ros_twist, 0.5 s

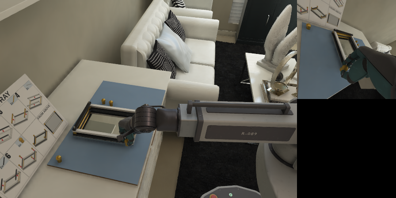R 618 104 113, 0 -1 -100, 75 -66 0, 15, tips 15 33 122, 23 63 123, 7 63 123, -8 29 66, -17 31 58. Base. Camera 365 696 839, 22 -75 -63, -96 -29 2

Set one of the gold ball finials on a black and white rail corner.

twist: {linear: {x: 0.015, y: -0.123, z: -0.007}, angular: {x: -0.02, y: 0.00, z: -0.20}}
gripper: {position: 0.000}
thumb: {thumb_x: 0.000, thumb_y: 0.000, thumb_z: 0.000}
index: {index_x: 0.000, index_y: 0.000, index_z: 0.000}
middle: {middle_x: 0.000, middle_y: 0.000, middle_z: 0.000}
ring: {ring_x: 0.000, ring_y: 0.000, ring_z: 0.000}
little: {little_x: 0.000, little_y: 0.000, little_z: 0.000}
cmd_vel: {linear: {x: 0.000, y: 0.000}, angular: {z: 0.000}}
